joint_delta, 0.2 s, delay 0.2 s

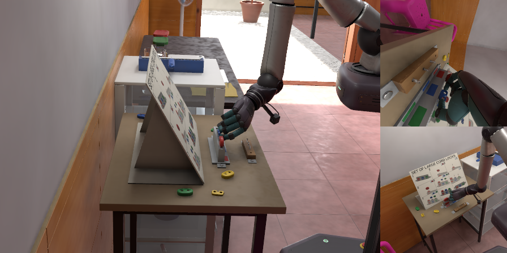R joints -13 56 3 121 -42 -59 -70, 496 233 833, 82 20 -53, -25 97 -3, 14, tips 18 26 107, 17 66 108, 6 45 65, -10 43 57, -22 42 52. Torso joints 696. Base. Camera 359 1542 1373, 15 -92 -37, -98 -18 4

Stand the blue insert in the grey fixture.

R497546495502530404415486t500502498i501495498m500500500r500500499l501500500 B500500500
